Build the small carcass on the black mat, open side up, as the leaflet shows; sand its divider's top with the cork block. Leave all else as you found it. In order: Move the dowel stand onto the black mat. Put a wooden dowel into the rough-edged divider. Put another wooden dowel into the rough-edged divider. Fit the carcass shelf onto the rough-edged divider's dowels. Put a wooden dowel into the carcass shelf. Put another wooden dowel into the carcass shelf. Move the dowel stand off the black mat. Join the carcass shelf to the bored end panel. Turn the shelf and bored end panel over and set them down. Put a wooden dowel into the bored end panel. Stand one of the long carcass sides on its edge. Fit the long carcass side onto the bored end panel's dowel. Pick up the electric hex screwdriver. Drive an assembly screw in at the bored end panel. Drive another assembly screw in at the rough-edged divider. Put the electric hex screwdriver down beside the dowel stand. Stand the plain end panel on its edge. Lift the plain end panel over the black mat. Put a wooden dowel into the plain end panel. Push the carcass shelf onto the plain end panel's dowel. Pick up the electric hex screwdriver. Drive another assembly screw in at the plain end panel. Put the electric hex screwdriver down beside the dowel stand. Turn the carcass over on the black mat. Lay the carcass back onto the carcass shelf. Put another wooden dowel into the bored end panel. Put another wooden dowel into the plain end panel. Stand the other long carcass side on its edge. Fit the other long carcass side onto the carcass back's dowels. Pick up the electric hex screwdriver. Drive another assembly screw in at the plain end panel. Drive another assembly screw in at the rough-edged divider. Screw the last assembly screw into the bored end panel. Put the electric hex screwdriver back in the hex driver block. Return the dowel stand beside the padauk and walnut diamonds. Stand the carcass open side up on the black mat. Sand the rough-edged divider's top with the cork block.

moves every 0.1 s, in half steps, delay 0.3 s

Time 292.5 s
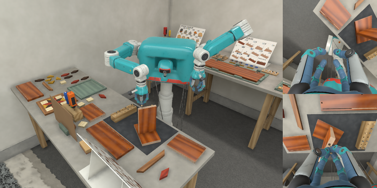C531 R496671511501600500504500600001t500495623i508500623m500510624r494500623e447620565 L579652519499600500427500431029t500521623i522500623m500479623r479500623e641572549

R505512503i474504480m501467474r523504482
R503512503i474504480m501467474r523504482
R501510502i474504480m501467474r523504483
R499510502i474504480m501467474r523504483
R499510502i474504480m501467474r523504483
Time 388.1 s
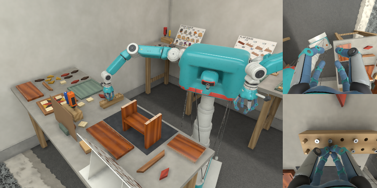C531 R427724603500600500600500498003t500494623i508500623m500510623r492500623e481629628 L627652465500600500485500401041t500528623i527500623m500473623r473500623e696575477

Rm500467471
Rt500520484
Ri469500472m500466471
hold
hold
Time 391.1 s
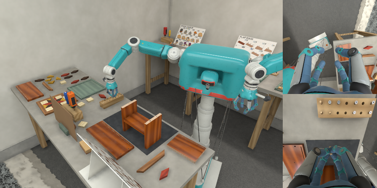C531 R442697573499600506600501498001t500496621i506500622m500511623r493500622e481617626 L627652465500600500485500401041t500528623i527500623m500473623r473500623e696575477

R552442396506500500500t500518487i469503473r531503473
R552442394506500500500i469503473r531503473
R556446395i469504472m500464467r531504473
R560452396504500501500i469504473r531504473
R570464398500500500500i469504473r531504473
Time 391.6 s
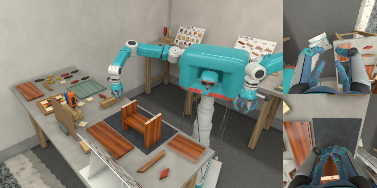C531 R456682544499599511600501498001t500496621i506500622m500511623r493500622e477619607 L627652465500600500485500401041t500528623i527500623m500473623r473500623e696575477

R580476401496500499500i469504473r531504473
R587486405492500500500i469504473r531504473e514504423
R590492408492500500500i469504473r531504473e519504420
R592496410492500500500t500517488i469504473r531504473e524504424
R592498408490500499500i469504473r531504473
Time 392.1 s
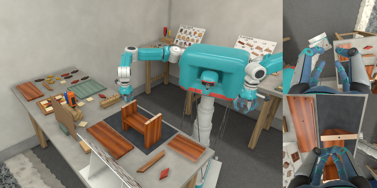C531 R476673516499600510600501498001t500496621i506500622m500511623r494500622e479621583 L627652465500600500485500401041t500528623i527500623m500473623r473500623e696575477

R592498410492500500500i469504473m500464466r531504473
R587496413492500500500i469504473r531504473
R567512435492500500500i469504473r531504473
R544524460i469504473r531504473
R519518482i469504473r531504473
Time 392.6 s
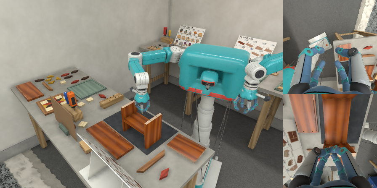C531 R501673490499600503600501498001t500496621i506500622m500510623r493500622e488623560 L627652465500600500485500401041t500528623i527500623m500473623r473500623e696575477

R505504495498500499500i469504473r531504473
Ri469504473r531504473
Rt500516488i469505473m500464465r531505473
Ri469505473r531505473
Ri469505473r531505473
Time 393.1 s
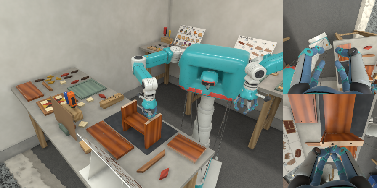C531 R507677484500600500600500498001t500496621i506500622m500510623r493500622e492626555 L627652465500600500485500401041t500528623i527500623m500473623r473500623e696575477

R501496504i469505473r531505473
Rt500516489i469505473r531505473
R501498504i469505473r531505473
Ri469505473r531505473
Ri469505473r531505473
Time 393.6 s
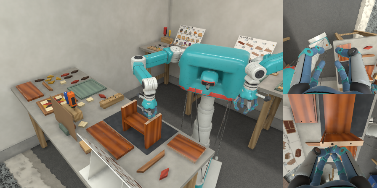C531 R507677485500600500600500498001t500496621i507500622m500510623r494500622e492626556 L627652465500600500485500401041t500528623i527500623m500473623r473500623e696575477

Ri469505473r531505473
R503500505i469505473m500464464r531505473
R508508508i469505473r531505473
R508514508i469505473r531505473
R503512505i469505473r531505473
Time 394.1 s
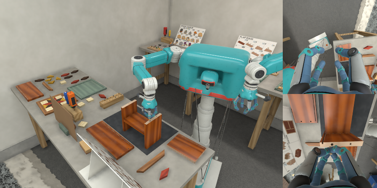C531 R507677485500600500600500498001t500496621i507500622m500510623r493500622e491626556 L627652465500600500485500401041t500528623i527500623m500473623r473500623e696575477

R501508502t500515489i469505473r531505473
R501508502i469505473r531505473
R501510502i469505473r531505473
R501512502501500498500i469505473m500464464r531505473
R504512501i469505473m500464465r531505473
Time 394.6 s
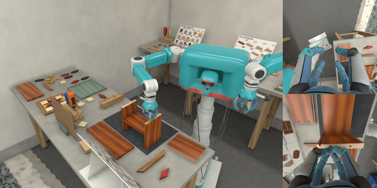C531 R508681486499600500600501498001t500495622i507500622m500510622r493500622e491628557 L627652465500600500485500401041t500528623i527500623m500473623r473500623e696575477

Ri469505473r531505473
Ri469505473r531505473
R504508501i469505473r531505473
Ri469506473r531505473
Ri469506473r531506473
Ri469506473r531506473
Ri469506473r531506473
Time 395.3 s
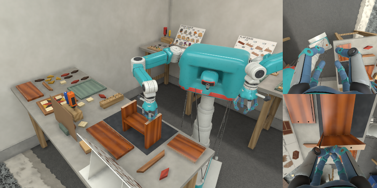C531 R508682486500600500600500498001t500495622i507500622m500510622r493500622e491629557 L627652465500600500485500401041t500528623i527500623m500473623r473500623e696575477

R506508502t500515490i469506473r531506473
Ri469506473r531506473
Ri469506473r531506473
R506504502i469506473r531506473
R506500502i469506473r531506473
R506498502t500508495i482502488m500478485r518502488
Rt500500499i499500500m500499500r501500500
Rt500499500i501500500m500501500r499500500
Rt500498500i502500500m500502500r498500500
Rt500497499i503500499m500503499r497500499
Rt500497499
Rm500501500
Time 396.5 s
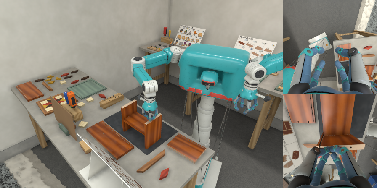C531 R508682486500600500600500498005t500493622i509500623m500511623r491500623e491628557 L627652465500600500485500401041t500528623i527500623m500473623r473500623e696575477

Rm500499500
R500490500
R500480500
R501474502t500499501i501500501m500500501r499500501e501484498
R503476503t500498501i502500501m500501501r498500501e500482500 Le498494499
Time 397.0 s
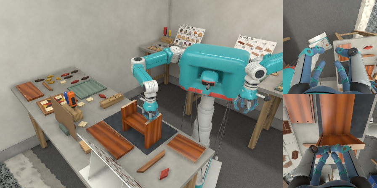C531 R508681486500600500600500498010t500489622i512500622m500512622r489500622e491628556 L627652465500600500485500401041t500528623i527500623m500473623r473500623e696575477

R506482502t500502501i497500501m500498501r502500501
R508490502t500503501m500496501r503500501
R506494502i495500500r504500500
R504498501t500504500i495500500m500495500r505500500
R501502502t500505500i495500500m500494500r505500500
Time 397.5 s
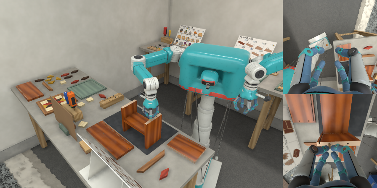C531 R509677486500600500600500498008t500490623i511500623m500511623r489500623e491625556 L627652465500600500485500401041t500528623i527500623m500473623r473500623e696575477

R501506502t500505500i494500500m500494500r505500500
R499512502t500502499i496500498m500496498r503500498
R499520502t500506497i491500495m500491495r508500496
R499528502t500513492i479500487m500480487r520500488
R499534502t500521485i469500475m500469475r531500476
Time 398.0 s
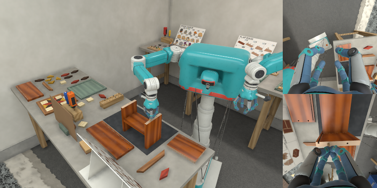C531 R510678486500600500600500498001t500493624i508500625m500508625r492500624e491626556 L627652465500600500485500401041t500528623i527500623m500473623r473500623e696574477

R501536502t500525480i463500466m500464466r536500467
R501538502t500524481m500465467
R503536503
R504534501t500519487i468500473m500469474r531500474
Rt500516490i473500479m500474480r526500480
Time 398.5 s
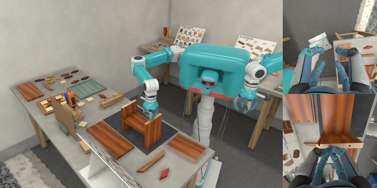C531 R509681486499600499600501498000t500497621i506500624m500505623r494500623e491627557 L628652465500600500485500401041t500528623i527500623m500473623r473500623e696574477

Rt500512494i478500485m500479486r521500486
Rt500508496i484500490m500485491r515500491
Rt500504499i489500494m500491495r510500495
Rt500505498i487500493m500489494r511500494
R501536502t500506498i486500492m500488493r513500493
R503542503t500507497i484500491m500486492r515500492
R503544503t500508496i483500489m500485490r516500490
Rt500509496i481500489m500484490r517500489
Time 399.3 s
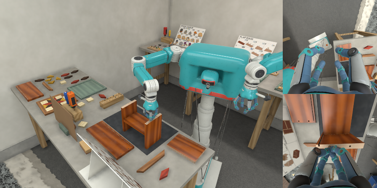C531 R509681486499600499600501498000t500496621i507500624m500506624r493500624e491628556 L628652465500600500485500401041t500528623i527500623m500473623r473500623e696575477

R503542503t500509495i480500488m500482489r518500488
Rt500510495i479500487m500481488r519500487
Rt500511494i478500485m500480486r520500486
Ri478500486m500481487r520500487
Rt500506498i485500491m500487492r514500492
R505512505502502499500t500503499i492500496m500493496r507500496 L497470495
R505462512502508501500t500500501i499500500m500499500r501500500 L498416493
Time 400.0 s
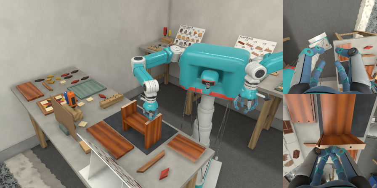C531 R509682486499600498600501498000t500497620i507500624m500505623r493500624e491628557 L628652465500600500485500401041t500528623i527500623m500473623r473500623e696575477

R512418532500526500500t500499500i501500500m500501500r499500500 L499408496
R525392564498552499500t500490500i508500498m500510499r491500499e477440541 L503448505
R534398585500566500500t500484501i513500498m500515499r487500499 L504486507
R533404587502572499500r488500499
R532406585502574499500i508500500
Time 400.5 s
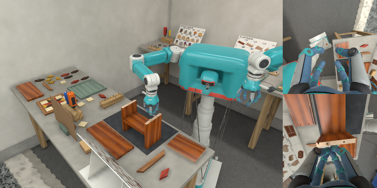C531 R512668493499600499597501476001t500493622i510500625m500508624r490500624e488620562 L627637464500600500485500401041t500528623i527500623m500473623r473500623e698572480

R533406587502572499500t500497500
R530412582502566499500
R526426569502556499500t500499500
R518452544501536498500 L500498500
R508478519500516500500
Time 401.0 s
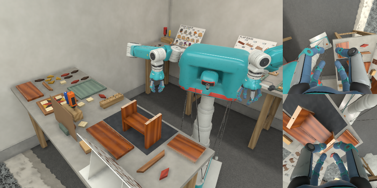C531 R520643517499600500562500421029t500479623i521500623m500522623r478500623e484606577 L627637464500600500485500401041t500528623i527500623m500473623r473500623e698572480

hold
hold
hold
B496500500
B484500500
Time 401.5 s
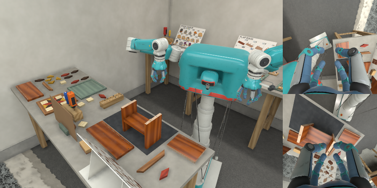C531 R522637522500600500548500412030t500479623i521500623m500522623r478500623e484603580 L627637464500600500485500401041t500528623i527500623m500473623r473500623e698572480

B469500500
B457500500
B452500500
R501498502500500500500 B452500500
B459500500
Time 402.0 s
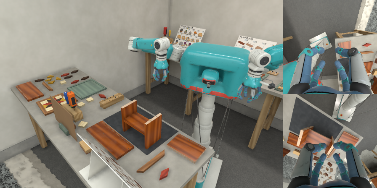C531 R528637533500600500548500412030t500479623i521500623m500522623r478500623e490603591 L633637475500600500485500401041t500528623i527500623m500473623r473500623e704572492

B472500500
B488500499
B497500494
R496500493 B499500486
B500500476
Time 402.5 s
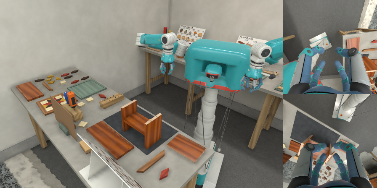C531 R538637549500600500548500412030t500479623i521500623m500522623r478500623e498603606 L642637491500600499485499401041t500528623i527500623m500473623r473500623e712572507

B500499468
R502496507 B500498460
B501497452
L495500497 B501496443
B501495438
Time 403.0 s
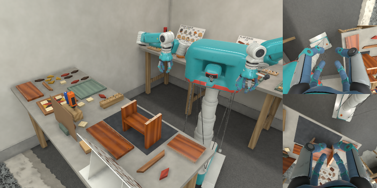C531 R534637558500600500540500408030t500479623i521500623m500522623r478500623e500603619 L633637491500600500476500403041t500528623i527500623m500473623r473500623e704572500

B501493434
R499498502 L501498502 B500490432
B500488427
R499498502 L499498502 B500486424
B500483425
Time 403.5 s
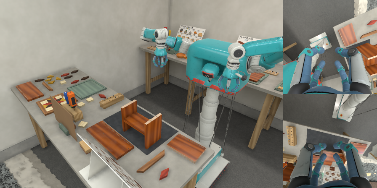C531 R527637582500600500517500401030t500479623i521500623m500522623r478500623e509603649 L607637492500600500454500411041t500528623i527500623m500473623r473500623e679572484

B500481425
B500478425
B501475427
B502473426
L499498502 B503471429
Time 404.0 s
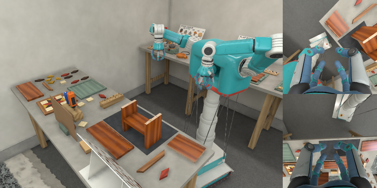C531 R527637611500600500487500401030t500479623i521500623m500522623r478500623e530603681 L578637503500600500430500429041t500528623i527500623m500473623r473500623e644572474

R499498502 B504468437
B505467445
B505465457
R501498498 L502498499 B505463469
B504461476
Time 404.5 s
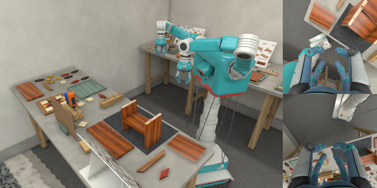C531 R535637640500600500460500408030t500479623i521500623m500522623r478500623e557603705 L553637521500600500413500451041t500528623i527500623m500473623r473500623e608572475

B503460482
L502496499 B502459487
R504496499 B502458491
B503458496
B508457508
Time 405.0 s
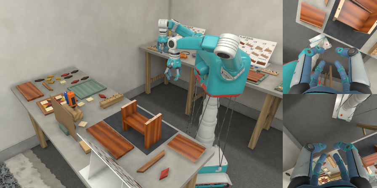C531 R538637648500600500450500413030t500479623i521500623m500522623r478500623e568603712 L543637529500600500408500461041t500528623i527500623m500473623r473500623e594572477

L502498501 B516457526
R494500498 L499500498 B525458547
B533460566
R497498495 B540462581
R499498496 L501498498 B545465590
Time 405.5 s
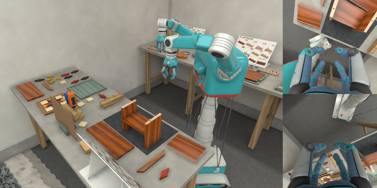C531 R532637649500600500450500414030t500478623i521500623m500522623r478500623e561603712 L537637529500600500408500461041t500528623i527500623m500473623r473500623e587572477

L501498498 B551468596
B556472602
L497500495 B558475607
B560479608
R502498499500498500500 B561483605
